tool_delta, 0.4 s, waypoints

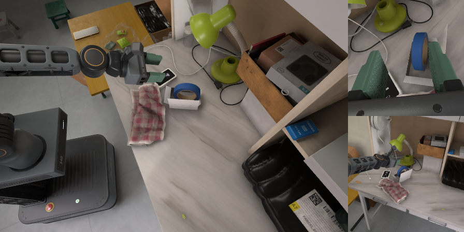R -60 473 409, 89 41 22, 18 13 -98, 53. Camera 692, -2 89 46, 100 2 0

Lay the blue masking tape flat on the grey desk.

R479503584465481503500
